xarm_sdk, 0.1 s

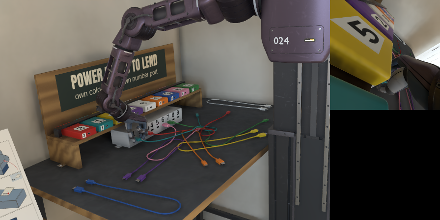R 57 -566 873, -8 1 -100, -97 21 8, 23, tips 13 21 105, 20 57 105, 5 57 105, -8 34 53, -18 32 49. Base. Camera 937 242 1322, -76 -58 -29, -59 81 -9
arm.set_servo_cartesian([57.1, -565.7, 873.5, 175.2, -0.3, -102.2])
arm.set_gripper_position(239)
arm.move_thumb(12.5, 21.5, 104.5)
arm.move_index(20.1, 56.9, 105.3)
arm.move_middle(5.4, 56.6, 105.0)
arm.move_ring(-8.4, 33.6, 53.3)
arm.move_little(-18.1, 32.4, 48.7)
base.move(0.0, 0.0, 0.0)

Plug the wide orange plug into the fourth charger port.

arm.set_servo_cartesian([57.7, -564.2, 874.7, 175.3, -0.3, -102.3])
arm.set_gripper_position(233)
arm.move_thumb(12.6, 21.9, 104.8)
arm.move_index(20.2, 57.2, 105.3)
arm.move_middle(5.3, 56.4, 105.0)
arm.move_ring(-8.4, 33.6, 55.3)
arm.move_little(-18.2, 32.7, 50.1)
base.move(0.1, -0.1, 0.0)
